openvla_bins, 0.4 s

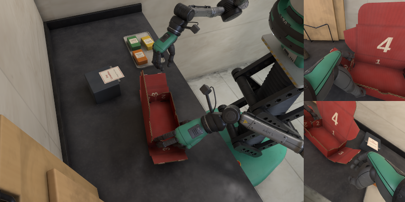R 56 -148 957, 9 75 66, -89 36 -29, 21, tips 15 29 124, 23 65 125, 6 65 126, -10 40 66, -22 39 60. L 64 111 796, -45 19 87, 74 -46 49, 96, tips 16 10 122, 24 -106 124, 6 -106 126, -10 -40 66, -22 -39 60. Base. Camera 743, 0 -61 -79

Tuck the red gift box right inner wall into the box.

110 132 129 128 120 118 57 128 128 128 128 128 128 128 128 128 128 128 128 128 128 128 128 128 128 128 128 128 228 128 128 127 128 128 128 128 128 128 128 128 128 128 128 128 128 128 128
